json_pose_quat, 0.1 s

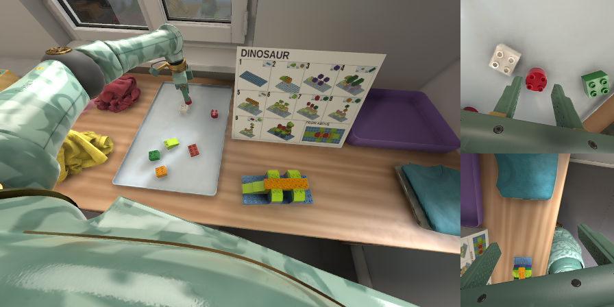R 417 -488 356, 0 0 -100, -85 -53 0, 110. L 639 372 44, 1 -1 -100, 86 50 0, 43. Base. Camera 176 20 507, 46 15 -87, 31 -95 0
{"right": {"position": [0.417, -0.488, 0.356], "rotation": [0.001, 0.876, -0.483, 0.001], "gripper": 0.110}, "left": {"position": [0.639, 0.372, 0.044], "rotation": [0.006, 0.498, 0.867, -0.005], "gripper": 0.043}, "base": [0.000, 0.000, 0.000]}

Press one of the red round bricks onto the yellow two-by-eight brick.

{"left": {"position": [0.637, 0.373, 0.032], "rotation": [0.008, 0.498, 0.867, -0.001]}}
